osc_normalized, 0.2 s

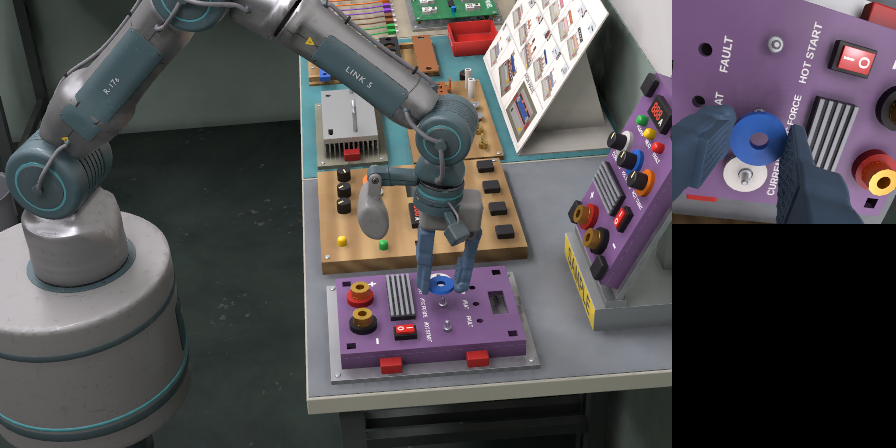R 493 -332 876, -11 5 -99, -94 33 12, 35. Base. Camera 1 -1546 1827, 24 81 -54, 94 -33 -7

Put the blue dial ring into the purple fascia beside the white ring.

[-0.006, -0.036, -0.046, -0.001, 0.003, 0.026, 0.35, 0.000, 0.000, 0.000]
